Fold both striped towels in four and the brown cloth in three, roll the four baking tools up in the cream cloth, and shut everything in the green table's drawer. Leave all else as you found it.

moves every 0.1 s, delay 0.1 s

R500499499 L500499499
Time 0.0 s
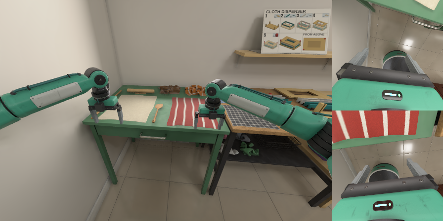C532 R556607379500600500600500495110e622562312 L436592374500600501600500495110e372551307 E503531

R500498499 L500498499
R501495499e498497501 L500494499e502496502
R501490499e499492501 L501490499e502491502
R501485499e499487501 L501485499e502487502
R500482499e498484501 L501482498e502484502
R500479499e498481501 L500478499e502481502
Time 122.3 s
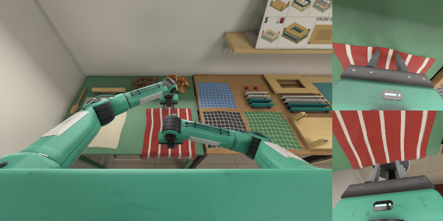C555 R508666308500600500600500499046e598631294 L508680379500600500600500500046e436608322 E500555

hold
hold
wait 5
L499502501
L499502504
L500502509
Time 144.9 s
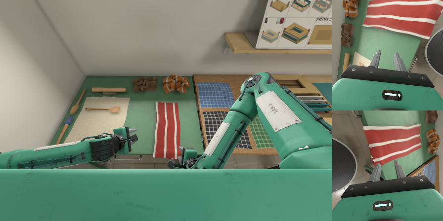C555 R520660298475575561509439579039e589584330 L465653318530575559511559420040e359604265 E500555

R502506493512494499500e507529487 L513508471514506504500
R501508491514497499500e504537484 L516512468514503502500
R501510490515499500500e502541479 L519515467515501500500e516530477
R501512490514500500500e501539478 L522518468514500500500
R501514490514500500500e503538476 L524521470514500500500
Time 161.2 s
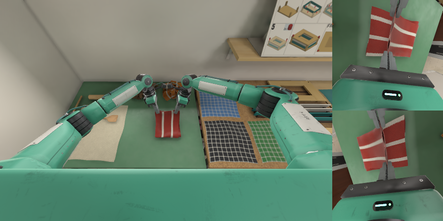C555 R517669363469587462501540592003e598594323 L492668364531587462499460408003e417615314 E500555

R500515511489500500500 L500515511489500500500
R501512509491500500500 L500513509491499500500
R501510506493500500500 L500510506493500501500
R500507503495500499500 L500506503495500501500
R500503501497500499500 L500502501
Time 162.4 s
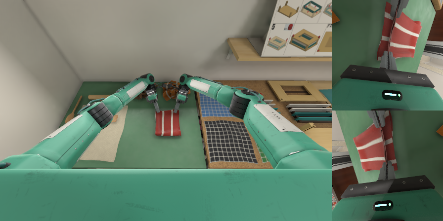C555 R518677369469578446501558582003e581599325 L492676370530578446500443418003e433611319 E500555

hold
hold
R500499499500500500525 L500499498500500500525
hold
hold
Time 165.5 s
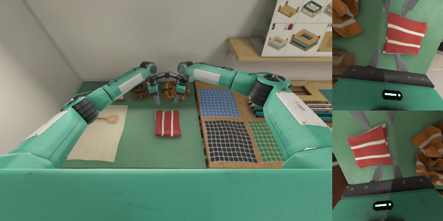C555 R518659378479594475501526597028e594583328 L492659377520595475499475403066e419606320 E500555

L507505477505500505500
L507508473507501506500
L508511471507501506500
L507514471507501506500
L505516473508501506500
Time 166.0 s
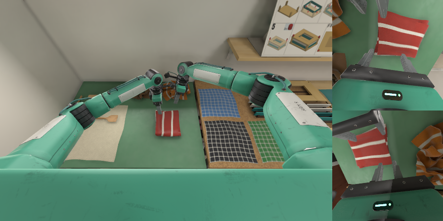C555 R518659378479594475501526597028e594583328 L496663364510598486499486401080e415611316 E500555

L504518474508502506500
L502519477506501505500
L501518482505500504500
L500516487504500503500
L500512491
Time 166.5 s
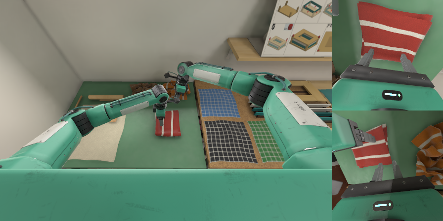C555 R518659378479594475501526597028e594583328 L497672354501600497499497400080e414615312 E500555

L499509494501500501500
L499503497
hold
hold
hold
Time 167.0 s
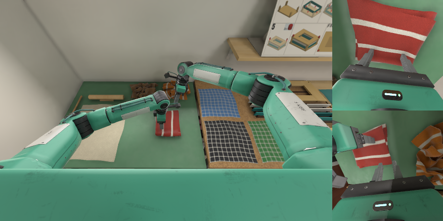C555 R518659378479594475501526597028e594583328 L497676351500600500499500400080e414617311 E500555

L500504500
L500508500
L500506499
hold
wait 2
L500500499
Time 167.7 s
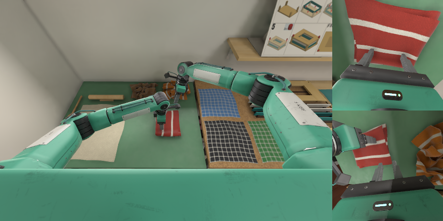C555 R518659378479594475501526597028e594583328 L497679351500600500499500400080e414617310 E500555

L499502499
L500502499
L500502499
L500502499
L500502499
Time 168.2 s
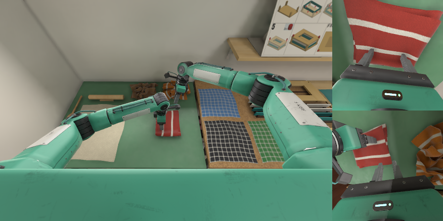C555 R518659378479594475501526597028e594583328 L497680351500600500499500400080e414618310 E500555

L500502499
L500502499500500499500
hold
L499501499500500500500
hold
hold
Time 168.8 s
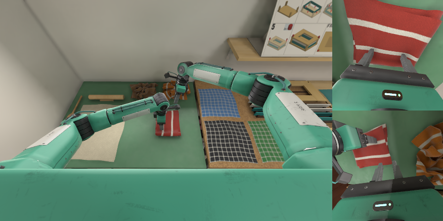C555 R518659378479594475501526597028e594584328 L497680352500600500499500400080e414618310 E500555

hold
L498502497
L496502495
L492501492
L488502488
L485502485
L483502483
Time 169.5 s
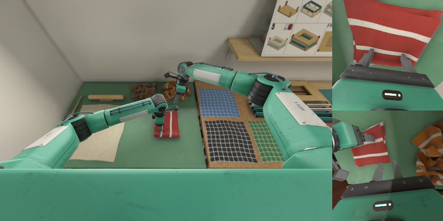C555 R518659378479594475501526597028e594583328 L494680348501600501499501400080e409618307 E500555

L481502481
L480502480
L481502480
L481502480
L481502480
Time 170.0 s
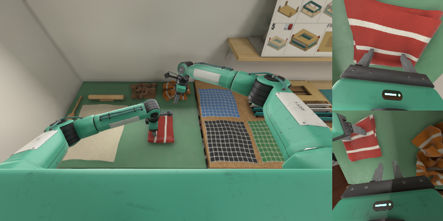C555 R518659378479594475501526597028e594583328 L485680339501600501499501400080e398619301 E500555

L481502480
L480502480
L480502481
L481502481
L481502480
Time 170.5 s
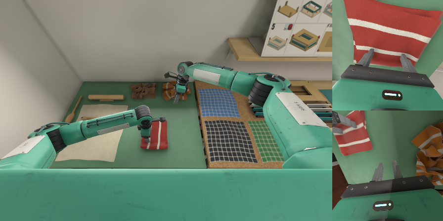C555 R518659378479594475501526597028e594584328 L477680331501600501499501400080e390618296 E500555

L481502480
L481502480
L481502480
L481502480
L481502481
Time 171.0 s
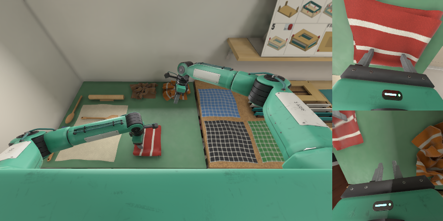C555 R518659378479594475501526597028e594584328 L467680322501600501499501400080e380616289 E500555

L481502480
L481502480
L481502481
L481502480
L481502480
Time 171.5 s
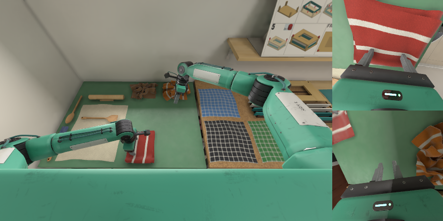C555 R518659378479594475501526597028e594584328 L458680313501600501499501400080e371612281 E500555

L482502482
L484502484
L487502486
L491502489
L494502492
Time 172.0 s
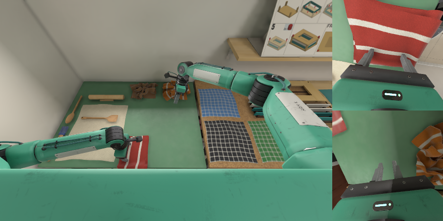C555 R518659378479594475501526597028e594584328 L449681304501600501499501400080e363607272 E500555

hold
L498502497
hold
hold
L499495498
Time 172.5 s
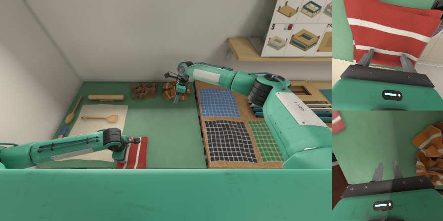C555 R518659378479594475501526597028e594584328 L448681303501600501499501400080e362607272 E500555

L499486498
L500476500499500500500
L501471500
L501479499
hold
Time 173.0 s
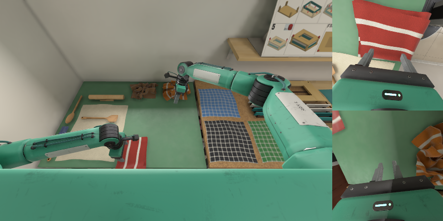C555 R518659378479594475501526597028e594584328 L448670303500600500499500400080e361603273 E500555

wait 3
L501499499
L502499500
R501499499
hold
hold
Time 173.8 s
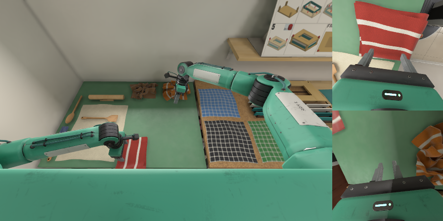C555 R518659378479594475501526597028e594584328 L449670303500600499499499400080e361603273 E500555

R504499502503500499513 L506487511500496500493
R508499505505499498500 L512475523500492499500
R511499508505499498500 L518475534500491498493
R512499509504499499500 L520484539500492498500
R513499510503499499500 L522489542501493499493
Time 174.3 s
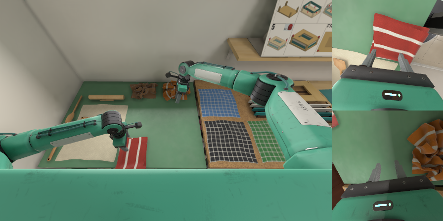C555 R521659381481596480500520598041e596582328 L454662314503600499509499400066e365604279 E500555

R512499510503500499500 L522491543501494499500
R512499510503500499500 L522492542501494499493
R513499510503500499500 L522493542500494499500
R512499510503499499500 L523494543500494499493
R511499509503499499500 L523496543501494499500
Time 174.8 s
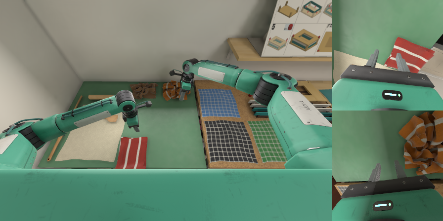C555 R527659387483597485500515599041e598581328 L465658337505600500521499402045e378608294 E500555

R510498509503500499500e499495502 L523497542501494499496e529500526
R510498510504500499500 L524497541501494499500e531498526
R509499510504499499500 L525498540501494499500
R509500508503499499500 L527500540502493498500
R508500507502500499500 L529501539502492498500
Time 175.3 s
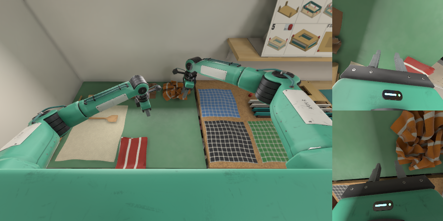C555 R532659392485598491499509600041e598580328 L478657360507600501532499405041e394608307 E500555

R507500506503500499500 L530502537502493499500
R506500506503499499500 L531502537501493499500
R507501506503499499500 L531503537501493499500
R506502507503500499500 L530504537502493499500
R506503507503500499500 L529506539502492499500
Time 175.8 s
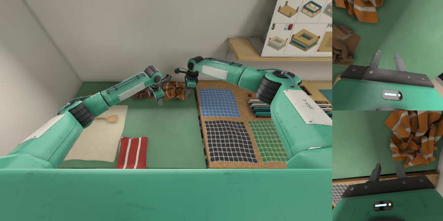C555 R536660396487599495498505600041e599579327 L494659380509600503544499410041e415608318 E500555

R505504509503499499500 L526508540502491499500
R504507512503499499500 L521511539502491499500
R502512513 L512516534502494499500
R501517512 L503520526502497499500
R500517509501500499500 L498519516
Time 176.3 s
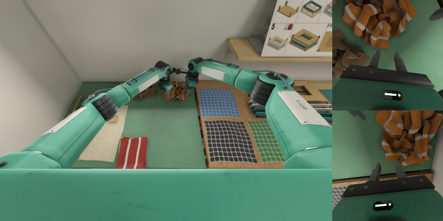C555 R538666403488599499497501600041e593583328 L505667401510599505556499417041e442603324 E500555

R499514506 L498514509
R499507503501500500500 L499507503501499500500
L499502500
hold
hold
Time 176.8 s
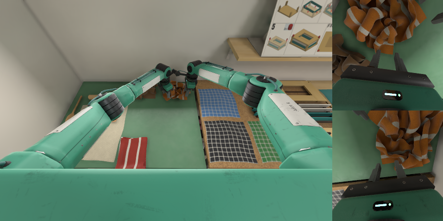C555 R538670406488599500497500600041e589586328 L505671404510599506557499418041e446603324 E500555

hold
hold
R499498498 L498498498
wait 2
R499499499 L499499499
hold
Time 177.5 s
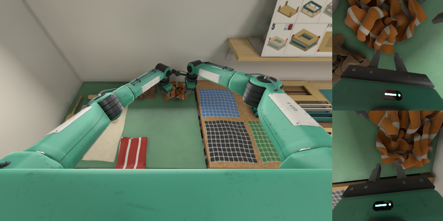C555 R538670405488599500497500600041e590585328 L505671403510599506557500418041e445603324 E500555

hold
R500501498 L499500499
R500503498 L499502499
R499506499 L499505499
R499508499 L500507499
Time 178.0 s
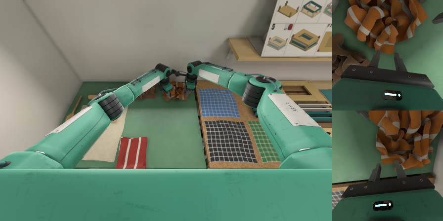C555 R538671406488599500497500600041e588587328 L504672404510599506557499418041e446603324 E500555

R499511499 L500510500
R500512500 L499511500501500500500
R499512499 L499510499
R499510499 L499508499
R499507499 L499506499
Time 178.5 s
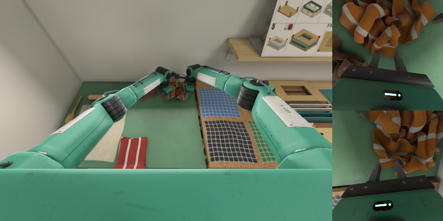C555 R538677406488599500497500600041e585590328 L504677404510599507556500417041e448604323 E500555

R500505499 L499504499
L499502499
hold
hold
hold
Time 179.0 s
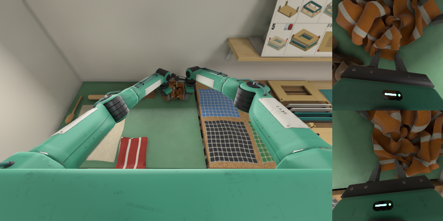C555 R538680406488599500497500600041e583591328 L504680405510599507556500417041e451604323 E500555

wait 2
R500500498
R500501498 L500500498
R499502498 L500501498
R499502499 L500502498
R499502499 L499502499
R499502498 L499502499
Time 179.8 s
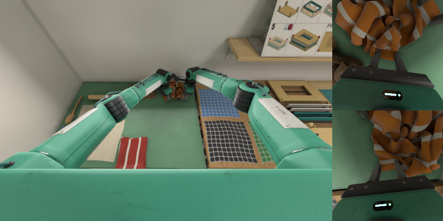C555 R538681406488599500497500600040e583592328 L505680405510599507556500417041e451604323 E500555

hold
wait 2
R499503498
hold
hold
R499502498499500500497 L499502498500500499497
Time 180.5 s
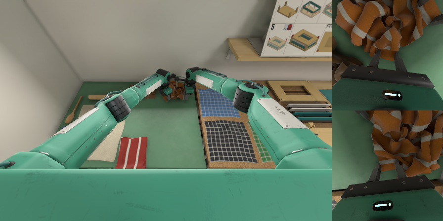C555 R538681407488599501498499600040e582592328 L505680406510599507556500417041e452604324 E500555

hold
R499502498499500501497 L499502498500500500497
hold
R500501498500500500497 L500502498499500500497
hold
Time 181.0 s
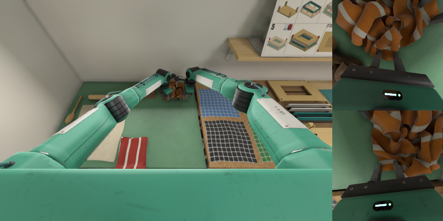C555 R537681407488599500498500600032e582592328 L505680406510599507556501417032e452604324 E500555

R500502498500500500497 L499502497500500500497
L499502497
R500502498500500500497 L499502497500500500497
hold
R500502498500500500497 L499502498499500499497
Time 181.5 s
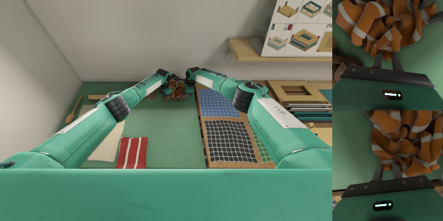C555 R537681407488599500498500600027e582592328 L505680406510599508556501417027e452604323 E500555

hold
R500502498500500500497 L499502498500500500497
hold
R500502498499500500497 L499502497500500500497
hold
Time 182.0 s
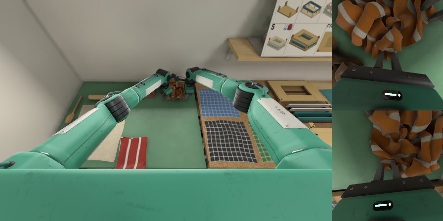C555 R537681407488599500498499600019e583592328 L505680406510599507556501417018e452604324 E500555

R500502498500500500497 L499503497499500500497
hold
R500502498500500500497 L499502497500500500497
hold
R500502498500500500497 L499502498499500500497
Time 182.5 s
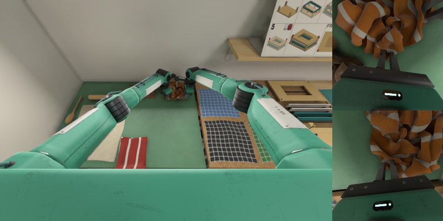C555 R537681407488599500498500600014e582592328 L505680406510599508556501417013e452604323 E500555

hold
R500502498499500500497 L500502497500500500497
hold
R500503498500500500497 L499502498500500500497
hold
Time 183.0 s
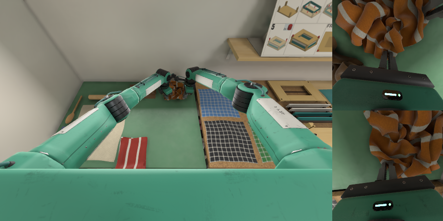C555 R537681407488599500498500600002e582592328 L505680406510599508556501417003e452604323 E500555

R500502497
hold
hold
L499502497500500500507
hold
